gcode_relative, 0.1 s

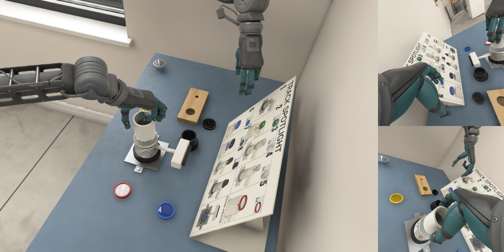R 509 -121 155, 2 -1 -100, 55 83 1, 73, tips 15 3 125, 24 91 126, 7 91 126, -10 40 66. L 678 135 202, -2 3 -100, -62 79 3, 71, tips 15 -4 125, 23 -90 126, 6 -90 126, -10 -40 66. Base. Camera 893 -536 788, -32 56 -76, 84 54 4

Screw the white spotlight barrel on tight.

T1 G91 G1 X0.4 Y-0.1 Z0.2 A-0.3 B-0.2 C9.6 S73.5
T2 G91 G1 X0.0 Y0.0 Z0.0 A0.0 B0.0 C0.0 S70.9
